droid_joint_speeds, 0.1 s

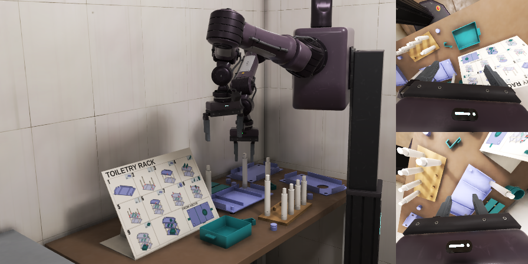R joints 93 14 -117 112 -64 -8 -99, 342 -24 214, 1 1 -100, 97 26 1, 50. L joints 122 55 -121 135 -75 10 122, 344 202 353, -1 0 -100, 71 71 -1, 110. Torso joints 877. Base. Camera -183 1642 685, 39 -90 -20, -92 -39 -3

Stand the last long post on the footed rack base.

[-0.22, -0.44, 0.04, 0.32, -0.13, -0.36, 0.69, 0.55, 0.00, 0.00, 0.00, 0.00, 0.00, 0.00, 0.00, 0.00, 0.000, 0.000, 0.000, 0.00]
